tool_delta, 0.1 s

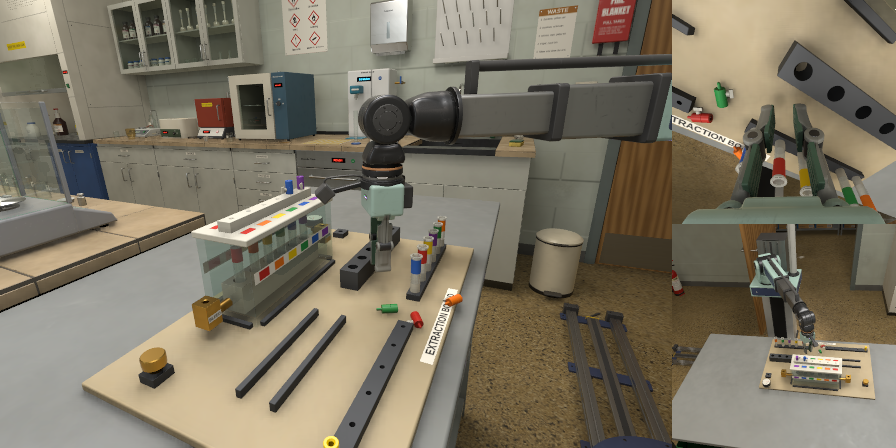R 67 257 561, -1 100 0, -16 0 99, 20. Base. Camera 1193, -1 32 95, 100 3 0

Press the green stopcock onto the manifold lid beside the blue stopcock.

R498468484500499508506 B500500500
